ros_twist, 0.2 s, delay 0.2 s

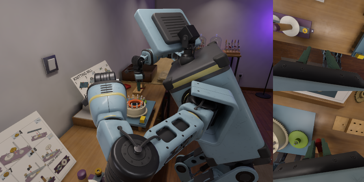R 461 -288 136, 1 0 -100, 42 -91 0, 21. L 387 309 212, 0 0 -100, 1 -100 0, 50. Base. Camera 120 774 620, 29 -86 -41, -95 -31 -4

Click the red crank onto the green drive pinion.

right_twist: {linear: {x: -0.049, y: 0.086, z: 0.021}, angular: {x: -0.01, y: -0.02, z: 1.40}}
right_gripper: {position: 0.000}
left_twist: {linear: {x: 0.000, y: 0.000, z: 0.000}, angular: {x: 0.00, y: 0.00, z: 0.00}}
left_gripper: {position: 0.050}
cmd_vel: {linear: {x: 0.000, y: 0.000}, angular: {z: 0.00}}
